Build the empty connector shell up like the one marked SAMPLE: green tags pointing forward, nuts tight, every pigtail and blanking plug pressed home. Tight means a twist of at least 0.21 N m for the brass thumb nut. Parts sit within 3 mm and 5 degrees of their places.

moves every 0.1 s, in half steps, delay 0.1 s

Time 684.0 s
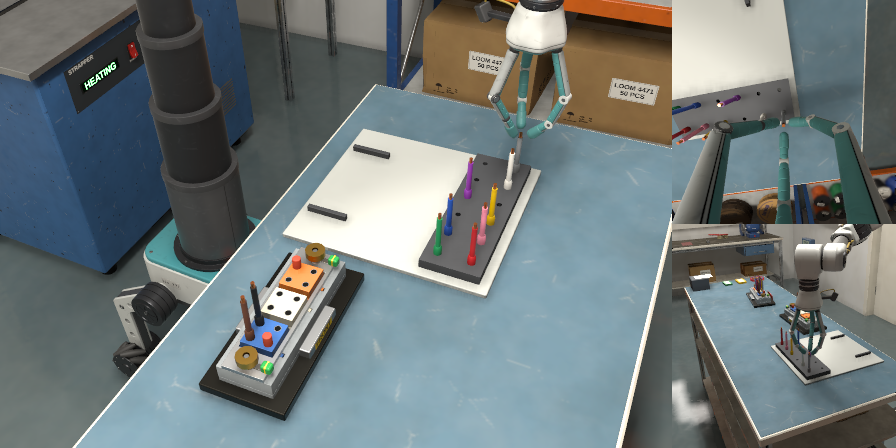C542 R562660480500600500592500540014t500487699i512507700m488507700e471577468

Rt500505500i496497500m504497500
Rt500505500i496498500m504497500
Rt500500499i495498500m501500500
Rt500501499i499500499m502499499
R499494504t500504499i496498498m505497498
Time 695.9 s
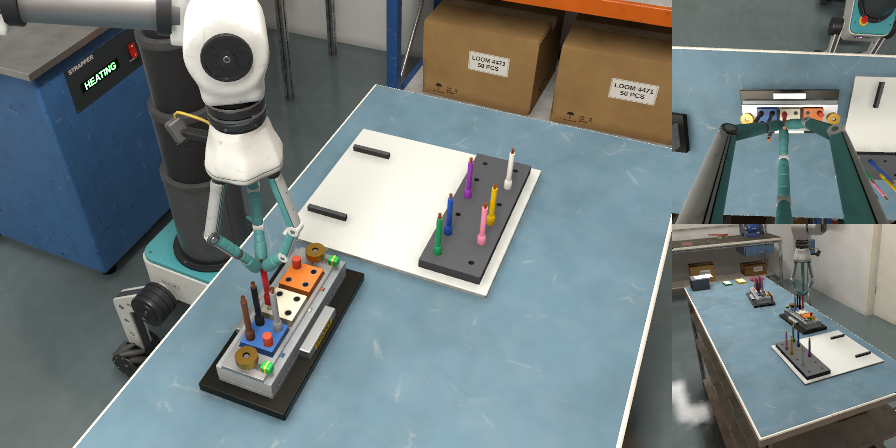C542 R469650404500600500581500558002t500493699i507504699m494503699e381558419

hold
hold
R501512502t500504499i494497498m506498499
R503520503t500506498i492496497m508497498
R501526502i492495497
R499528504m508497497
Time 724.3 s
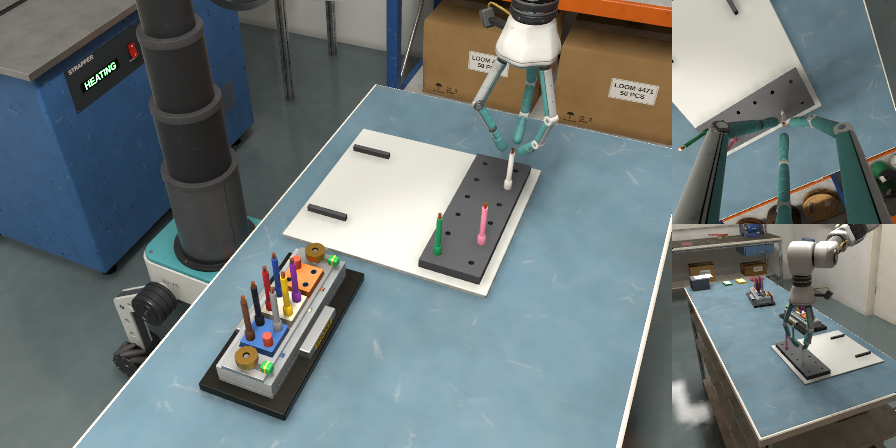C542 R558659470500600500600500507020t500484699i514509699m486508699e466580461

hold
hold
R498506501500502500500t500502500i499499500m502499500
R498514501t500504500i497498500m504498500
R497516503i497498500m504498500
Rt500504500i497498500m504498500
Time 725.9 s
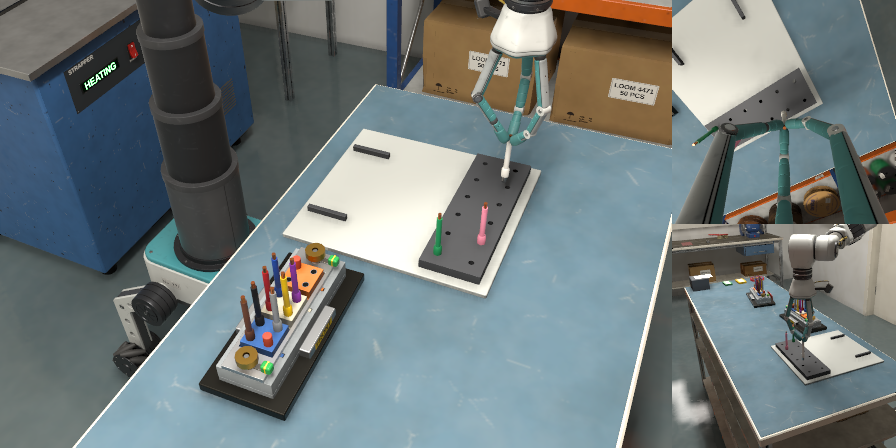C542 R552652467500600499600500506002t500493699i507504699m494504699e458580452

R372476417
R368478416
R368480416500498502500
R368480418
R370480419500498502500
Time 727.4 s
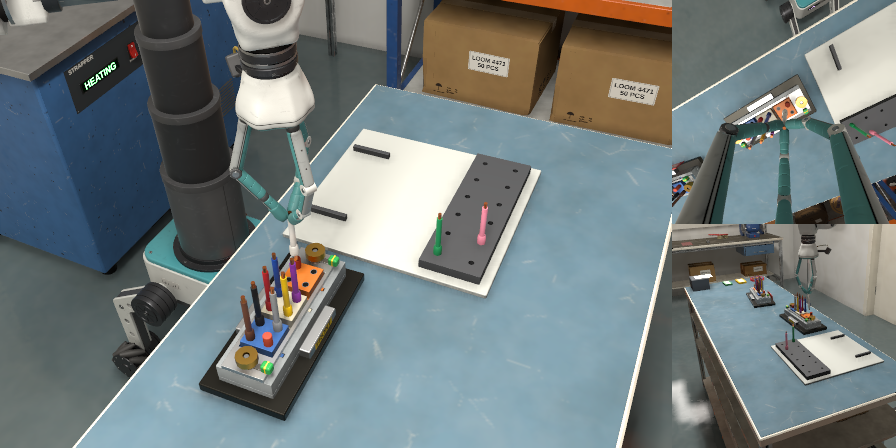C542 R476644417501600500600499510002t500493699i507504699m494504700e385562420

R498520501
hold
hold
hold
hold
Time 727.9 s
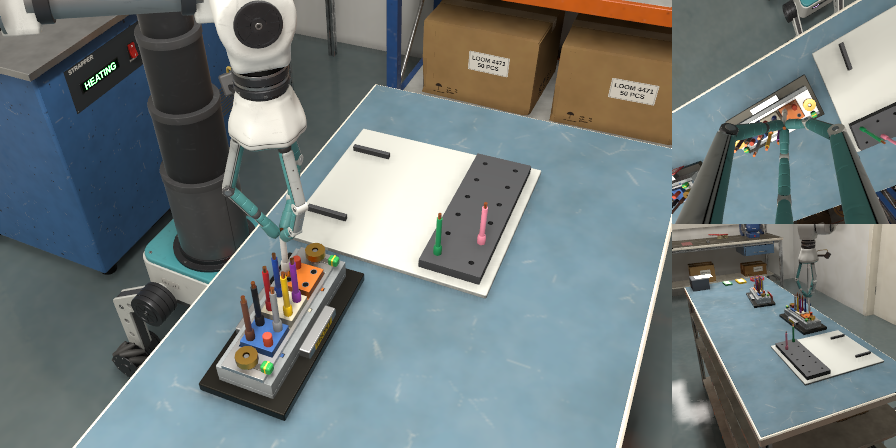C542 R475648416500600500600500509002t500493699i507504699m494504700e384563420

hold
R502496499
R504496493
hold
hold
hold
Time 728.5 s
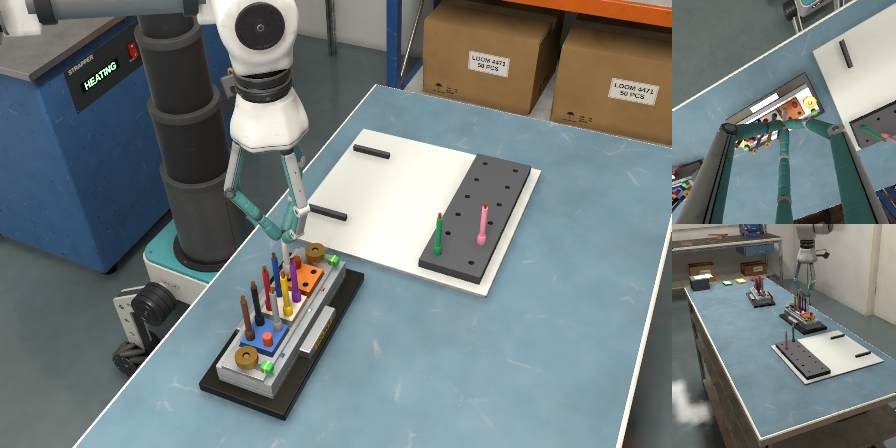C542 R475648415500600500600500510002t500493699i507504699m494504700e384564420

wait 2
R499498504
R499502504
R499508504
R499512504
R497512503
R497508503
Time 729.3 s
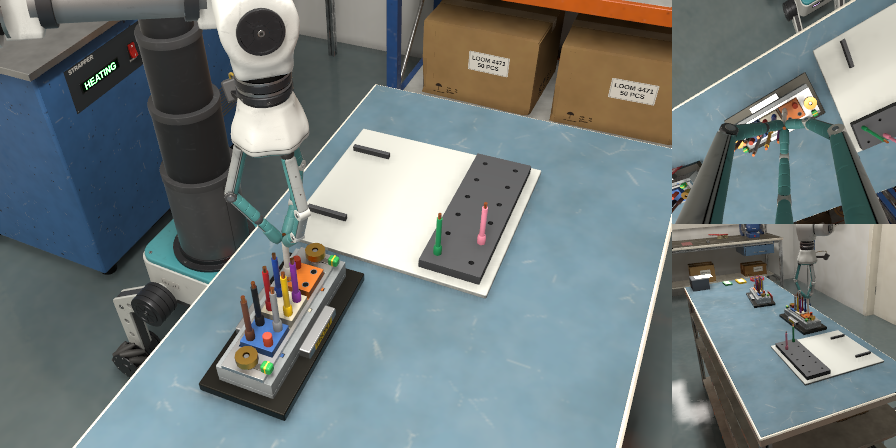C542 R475650415500600500600500510002t500493699i507504699m494504700e385564420

hold
R500502502
hold
hold
R499508506t500504499i495498499m507496497
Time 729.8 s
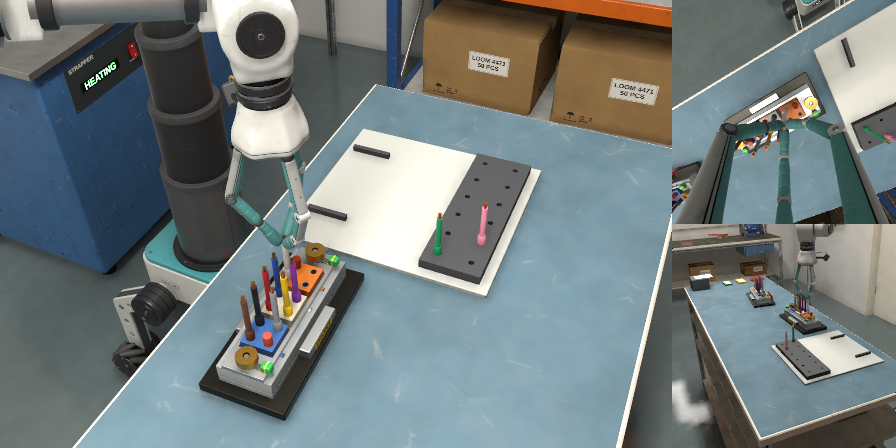C542 R475651415500600500600500509002t500493699i507504699m494504700e385565420

R496516509t500506498i493497498m510495496
R496524509i492497498
R496526507
R497524505
hold
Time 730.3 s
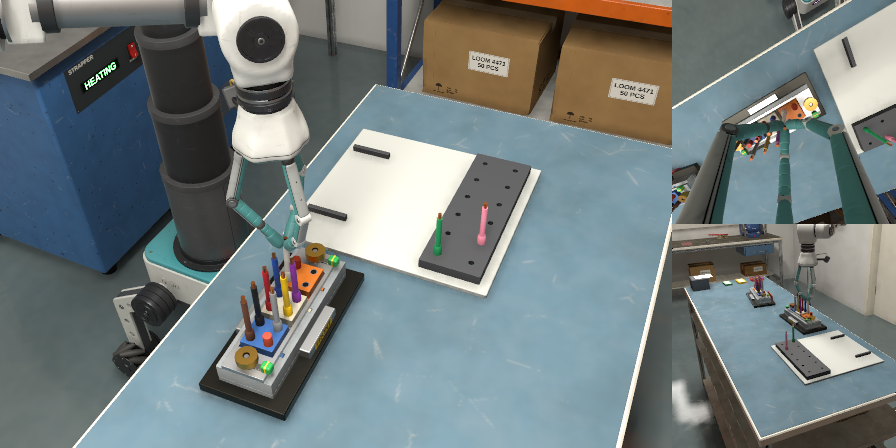C542 R475653416500600499600500509001t500494699i507505699m495504699e385566421

R497502503i492494497m507494497
R497490503
R497488503
hold
Rt500504498i494498498m505497498
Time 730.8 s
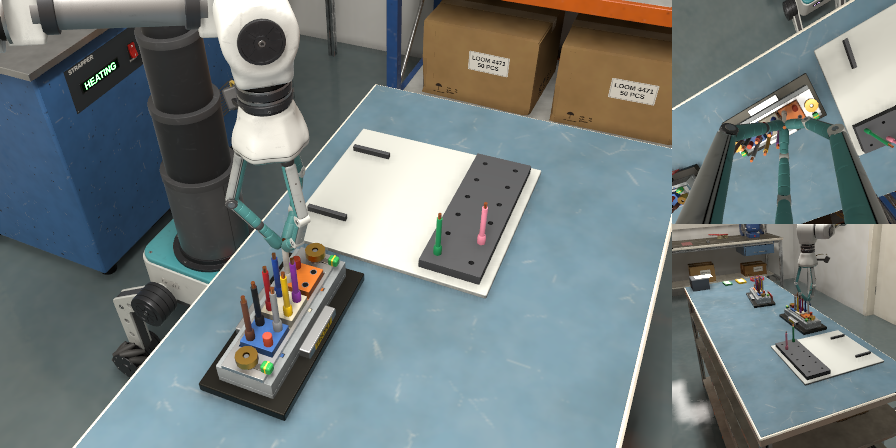C542 R475653416500600500600500510001t500493699i507504699m495503699e385565420

Rt500505499i493497498m506497498
Rt500506498i493496497m507497497
Rt500505499i494497498m506497498
R499492504t500501499i498499499m502499499
R499486504t500499500i501500500m499500500
R500470502t500498500i501501500m499500500
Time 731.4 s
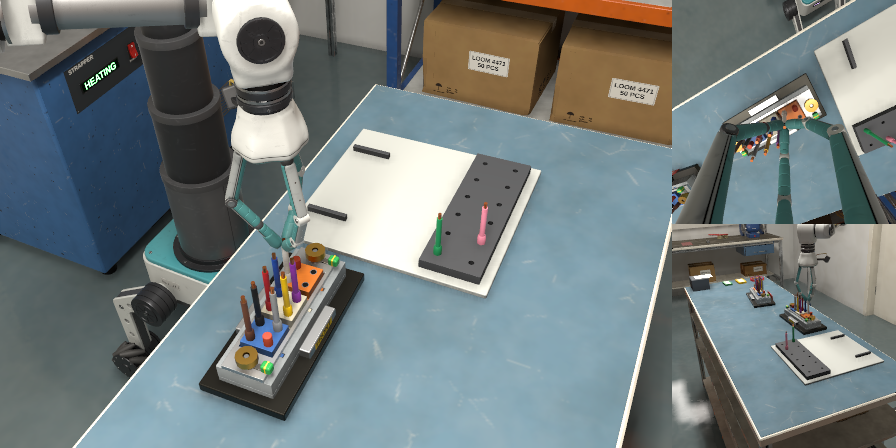C542 R475652416500600500600500510003t500493699i508505700m494504700e384565420

R503454505t500498500i502501500m498501500
R526452512500498500500t500497500i503502500m496502500
R554460524500494500500t500493500i506503500m492504500
R591478539500492500500
R620490548500490500500t500496500
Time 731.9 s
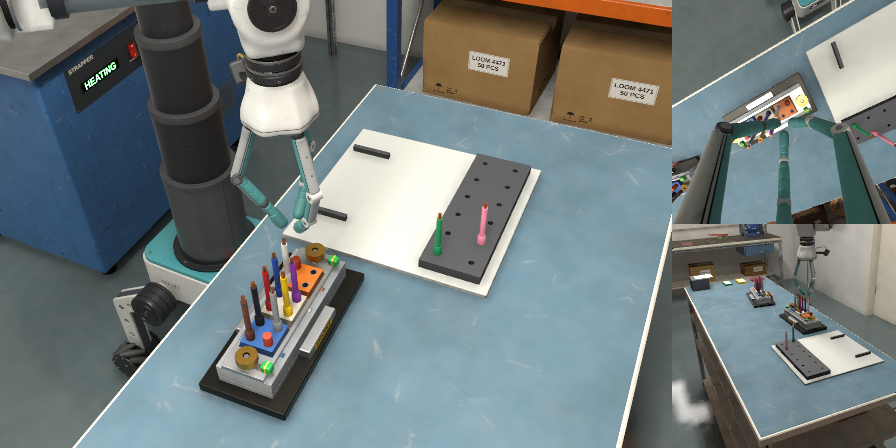C542 R480644418500600500599500511016t500486699i513508700m488507700e387564420

R637502556500488500500e633546522
R640508559500488500500e639538530
R640514559498488500500e639532538
R637522556498488500500e635528545
R623540551498490500500
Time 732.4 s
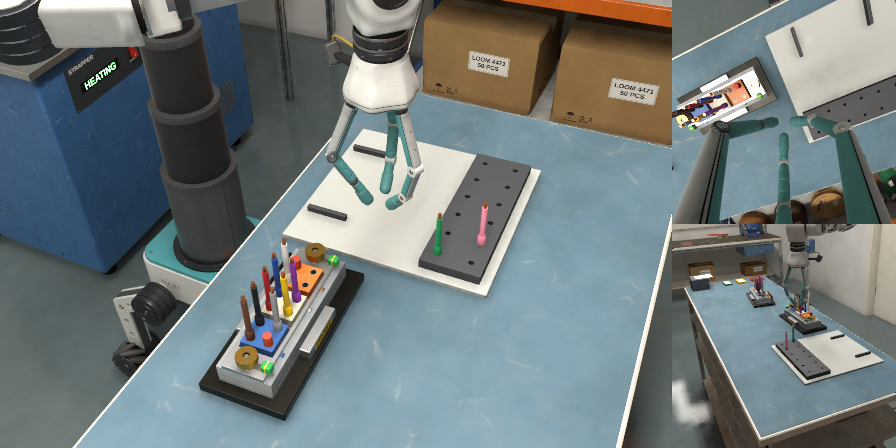C542 R509646429500600500598500520020t500484699i515508700m486508700e415573425

R605554542499492498500
R567560529
R531556516
R507538506
R499520504
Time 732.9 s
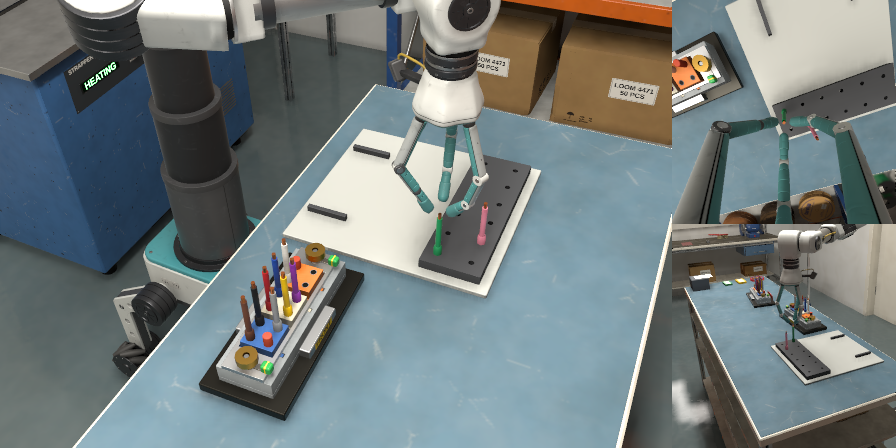C542 R527658435500600500597500524020t500484699i515508700m486508700e435580435

hold
R499500504
hold
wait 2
R500506502t500505500i495497500m505497500
R499514504
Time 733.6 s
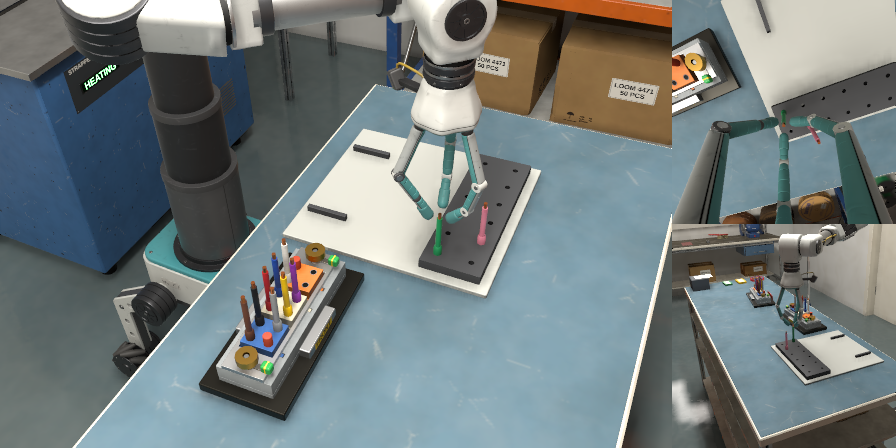C542 R527659435501600500597500524020t500484699i514508700m486508700e434581435

R497514503500500502500t500505500i495497500m505497500
Rt500505500i495497500m505497500
Rt500505500i495497500m505497500
R500498502500500500500t500505500i495497500m505497500
Rt500503499i496497498m504497498
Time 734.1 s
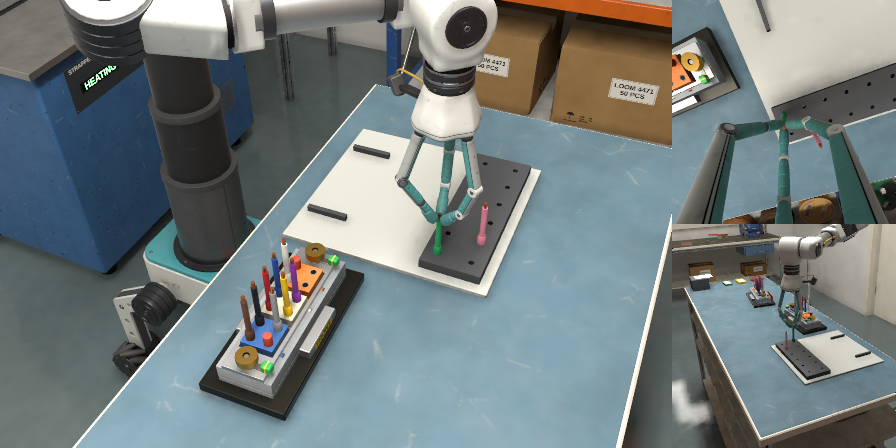C542 R526662435500600500597500524004t500492700i507504700m493504700e435581436

R500496502i495497497m505497497
R499476504
R496452501i496498498m504498498
R479428493
R455418481500498500500
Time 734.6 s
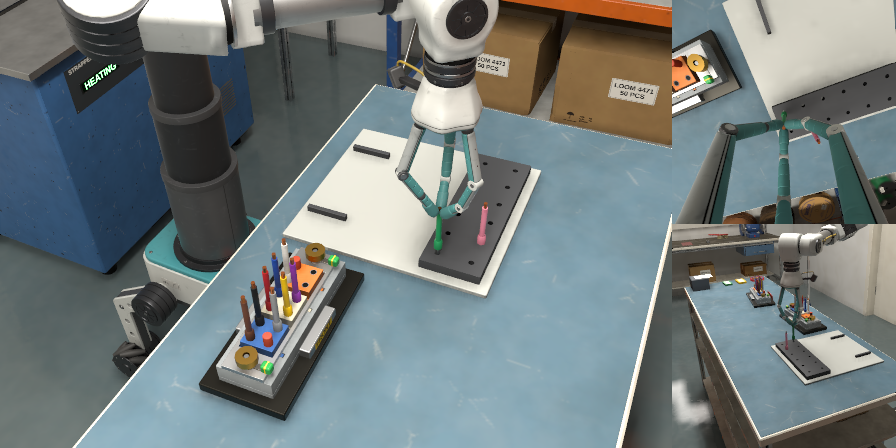C542 R526657435500600500597500524002t500492700i507504700m493504699e434580435

R422426464
R394442453
R376460445500498500500e379462448
R368470441
R367478439502496500500
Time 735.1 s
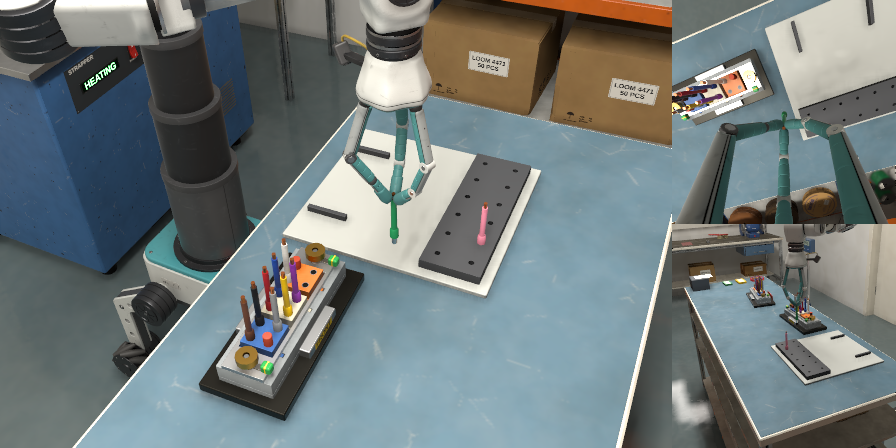C542 R507645426501600499597499525002t500492700i507504699m493504699e418574426

R370486441
R387496450
R407506459500498502500
R442520476
R472530489
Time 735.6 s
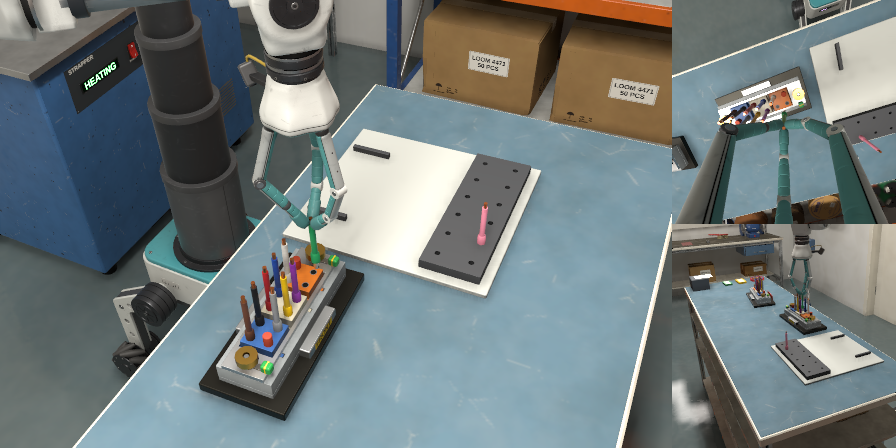C542 R483644415500600500596500527002t500492700i507504699m493504699e392565420

R492526500
R499516504
R499504504
hold
hold
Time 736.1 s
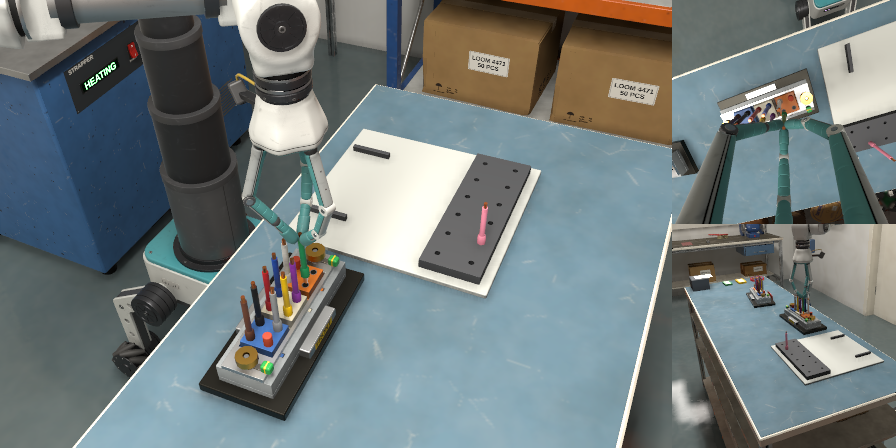C542 R481648414500600500596500527002t500492700i507504699m493504699e390565420

hold
R498498501
R496500501
R496506501
R497510503
R499512504
R499512504
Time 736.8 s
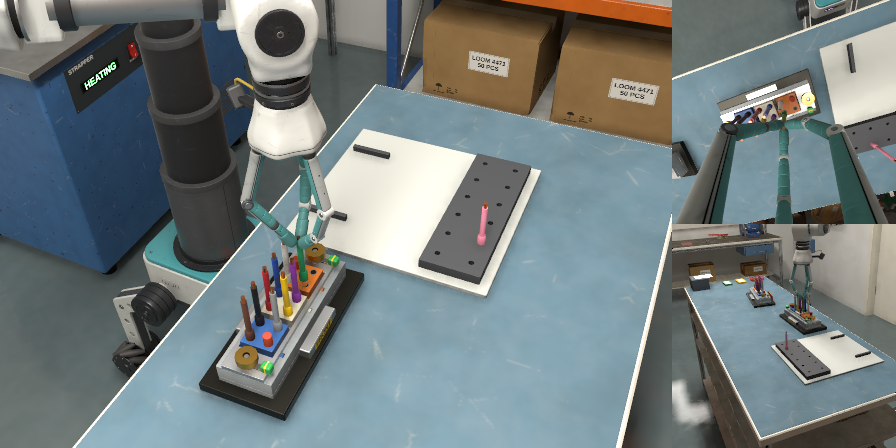C542 R480650413500600500596500527002t500492700i507504699m493504699e389566420

hold
hold
hold
R501510504t500505498i495497498m505497498
R501518504t500507497i493495497m507496497
R501526504m507495497
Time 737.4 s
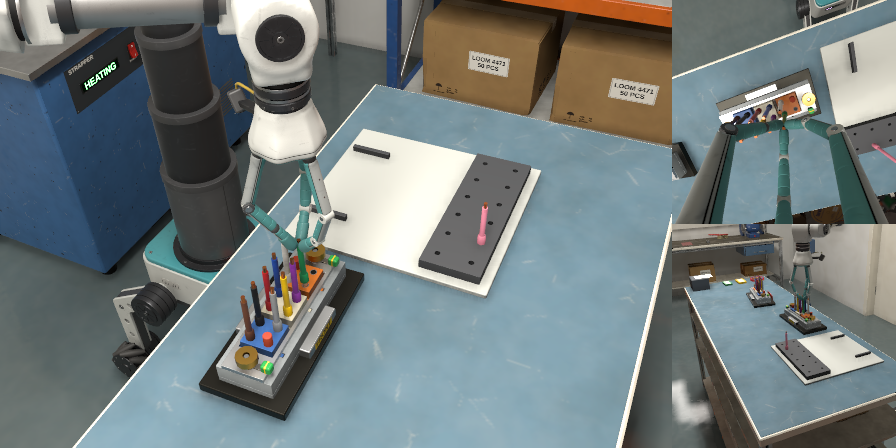C542 R480651413500600500596500527002t500493699i506504699m494504699e389566420

R499526504
R497524503
hold
R498500501
R497490503
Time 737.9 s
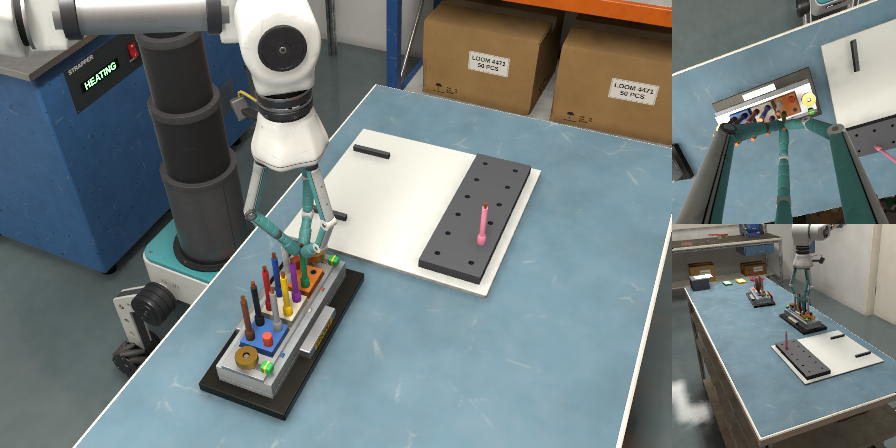C542 R481653413500600500596500527002t500493698i507504699m494503699e390568421

R497488503
hold
hold
hold
R500490502t500504499i494496498m506497498
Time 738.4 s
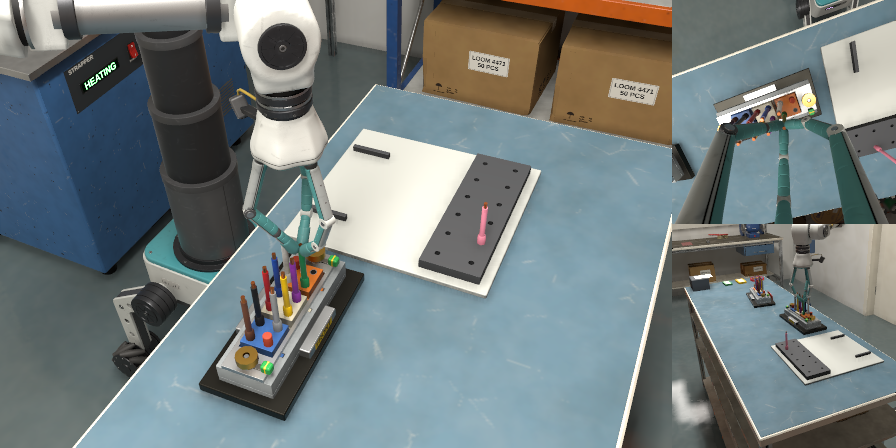C542 R480653414500600500596500527001t500493699i507504699m494503699e390567421

R500486502t500501499i498499499m502499499
R499468504t500499500i501500500m499500500
R505452505t500499500i501501500m499501500
R525452514t500498500i501501500m498501500
R552466525t500492500i506504500m493504500
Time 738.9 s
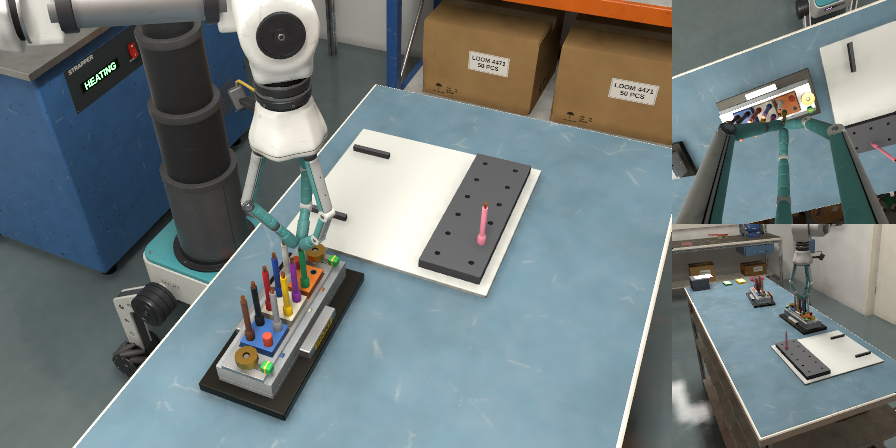C542 R481649413500600500596500527003t500492699i507504699m493504699e389566420

R588484542t500493501i506504500
R615498553500502500500t500495501m495503500e609536516
R631508561i502501500
R637512562t500499500
R637514562498502500500
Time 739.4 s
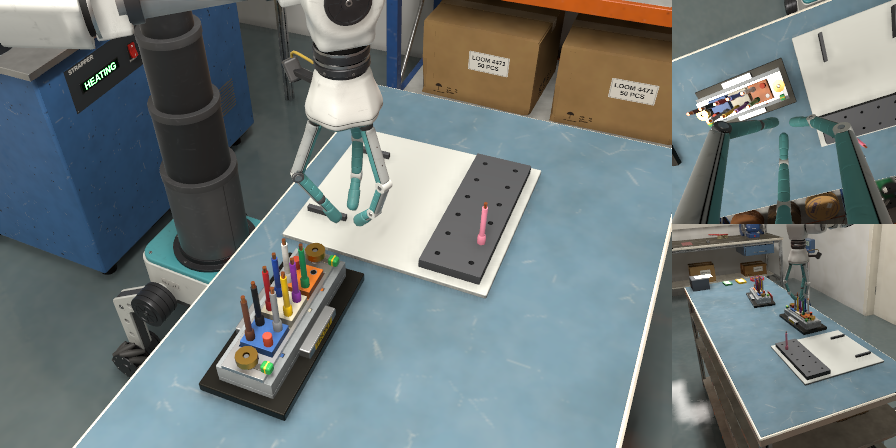C542 R502646422500600500596500526019t500484699i514508699m486508699e413573424

R635518562498504500500
R635520562
R633524561
R622528557
R602532548499502498500
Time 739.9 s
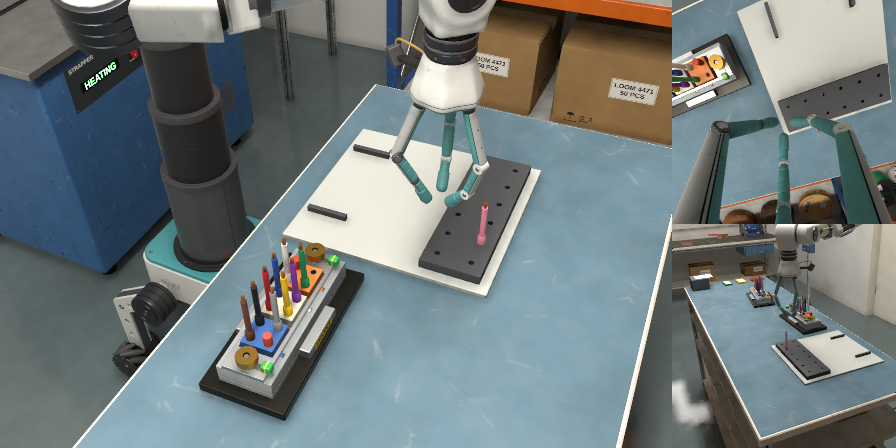C542 R528650434499600501597501525020t500484699i514508699m486508699e437577434

R566536533
R533538518
R509530506
R500518502
hold
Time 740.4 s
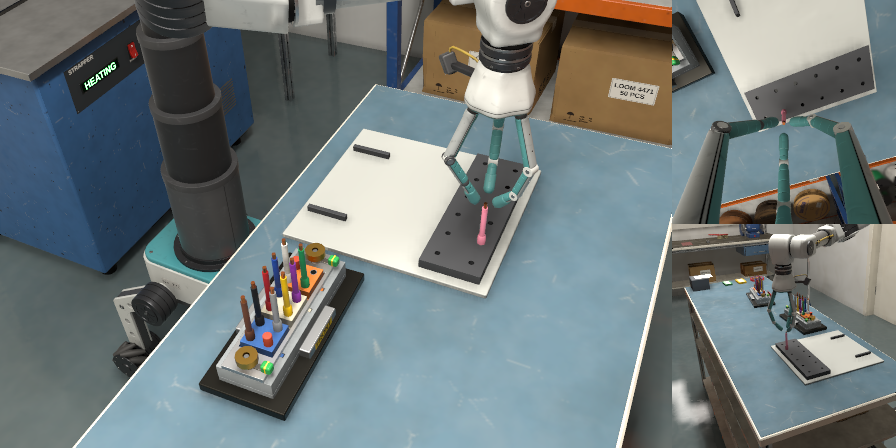C542 R543658440500600500597500524020t500484699i514508699m486508699e451579445

R499500504
hold
hold
R499506504t500503500i498499500m502499500
R499516506t500505500i496497500m504498500
R499516506t500505500
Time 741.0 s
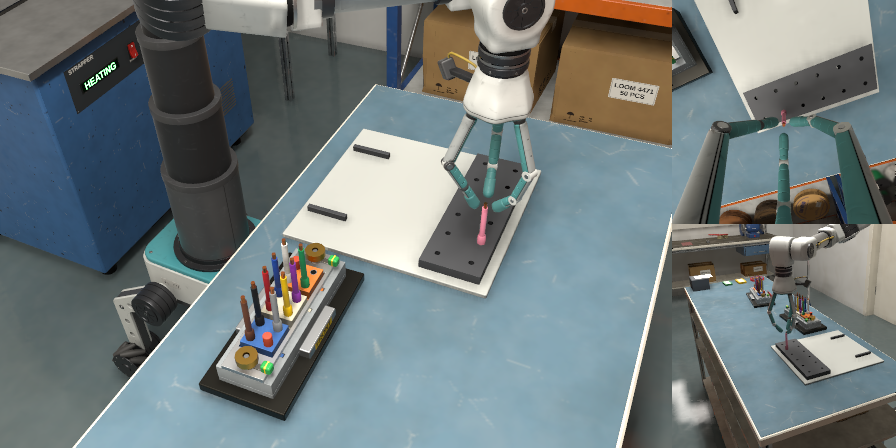C542 R543660440500600500597500524017t500486699i513508699m487507699e451580445

Rt500505500i496498500m504498500
Rt500505500i496498500m504498500
Rt500505500i496498500m504498500
Rt500505500i496498500m504498500
R498494501t500501500i499499500m501499500
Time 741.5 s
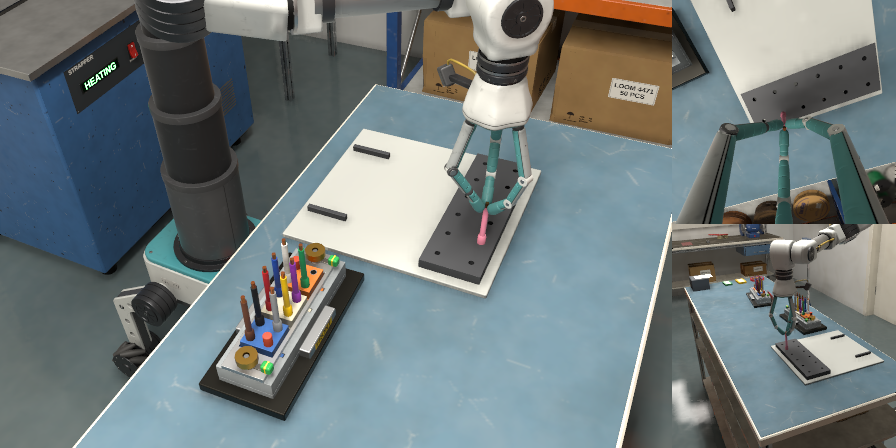C542 R543662440500600500597500524004t500493700i508504700m492505700e451580446

R498476501t500503498i496497498m504497498
R496454501e498478485
R479438495t500504499i495498498m505497498
R453438489500502500500
R415450475500506502500
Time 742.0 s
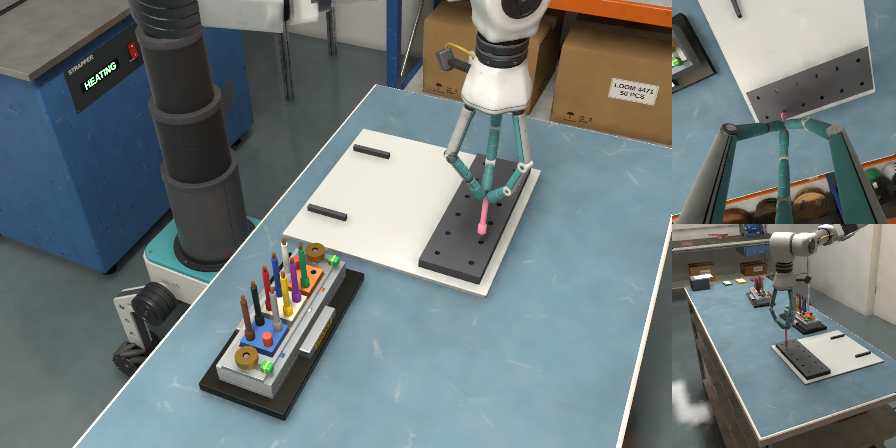C542 R541655440500600500597500524002t500494699i507504699m492505699e449578443

R388460462500508500500
R369466456502510500500
R363470454502510500500
R361472454501510502500
R363472454500510502500
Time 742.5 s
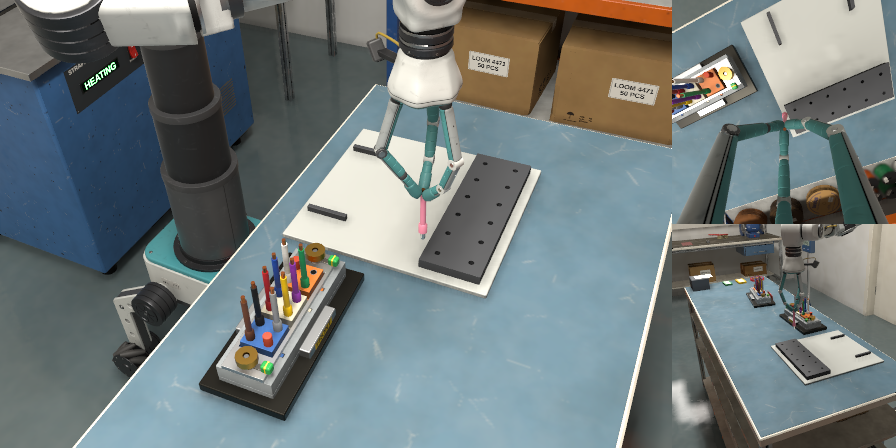C542 R514646430501600500599499517002t500494700i506504699m492505699e421576427

R363472456501508502500e369458456
R366474457501508502500
R381488463501508502500
R402502470
R439520481500504500500
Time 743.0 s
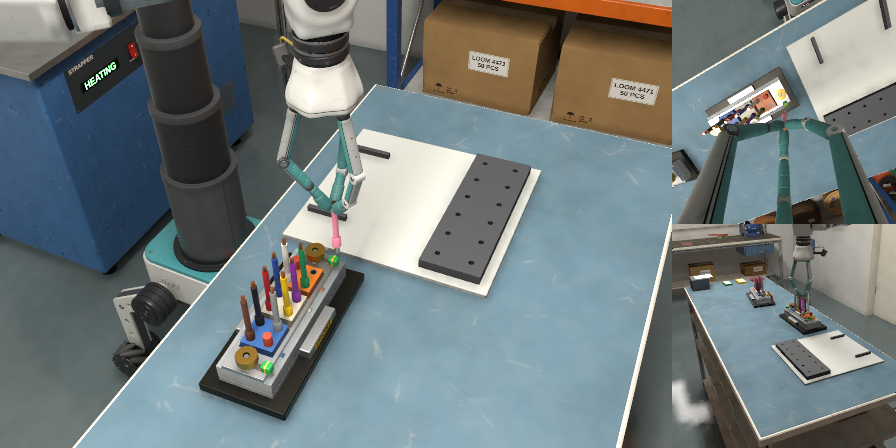C542 R487643421500600500599500511002t500494700i506504699m492505699e395568420

R471530491
R492530500
R500518502500500502500
R499506504
hold
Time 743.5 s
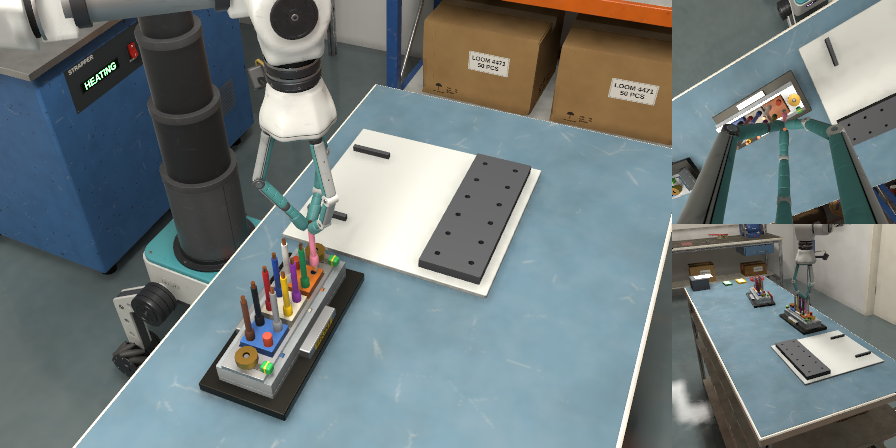C542 R483648419500600500599500510002t500494700i506504699m492505699e391568421

hold
hold
R497498503
R495498505
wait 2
R499502504
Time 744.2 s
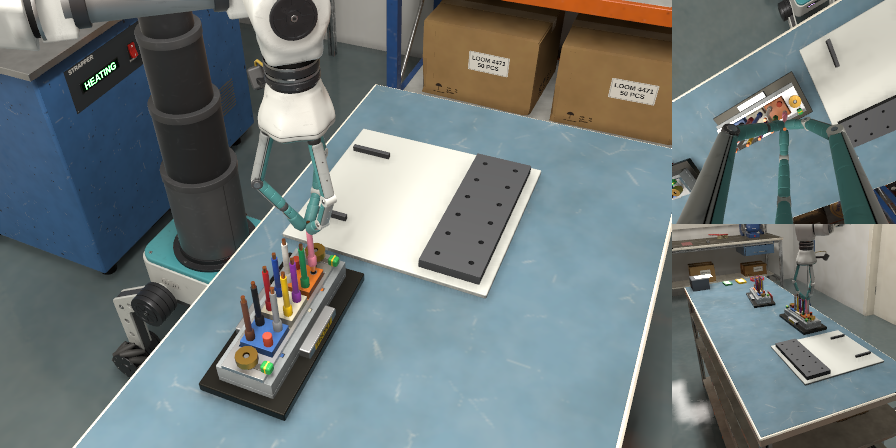C542 R482648420500600500599500510002t500494700i506504699m492505699e391568421

R499508504
R499512504
R500512502
Rm506498499
hold
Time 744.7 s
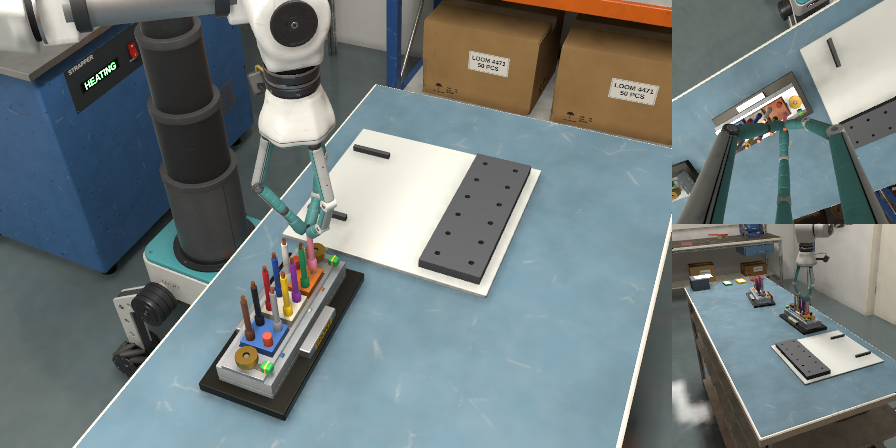C542 R483650420500600500599500510002t500494700i506504699m492505699e391569421

hold
R499510504t500505499i493497498m508496497
R499518504t500506498i491496497m510495496
R499526504i490496497
R499528504
